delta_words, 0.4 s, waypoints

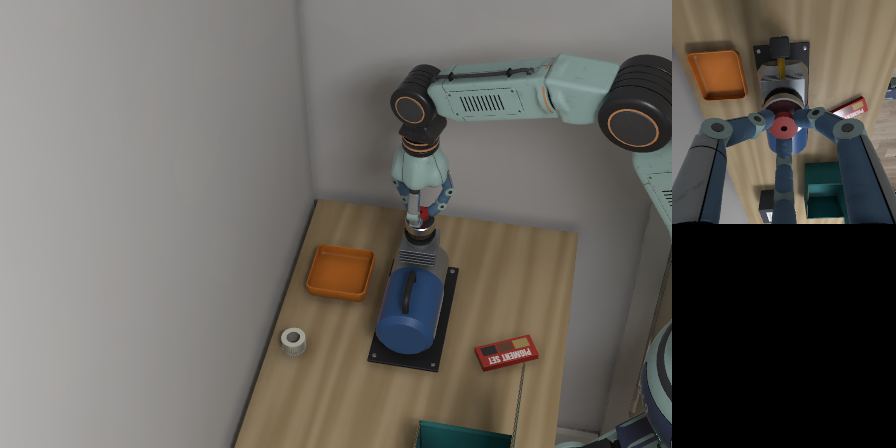R 81 1351 1318, 1 100 0, 68 -1 -73, 21, tips 0 -19 146, 17 9 146, -15 9 146. Camera 1567, -3 72 69, 100 4 0

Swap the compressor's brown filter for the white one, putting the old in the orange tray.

R right 1 up 2 ccw 2 close 15t500513494i486490492m515492492
